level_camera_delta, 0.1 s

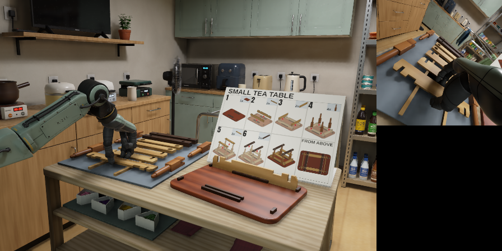R -231 341 1010, 0 100 -1, 48 1 88, 50, tips 20 22 149, 31 91 150, 9 91 150, -13 49 79. Base. Camera 381, 0 22 98, 100 -2 0

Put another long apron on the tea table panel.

R496504494500500500500t500500500r500500500 B500500500
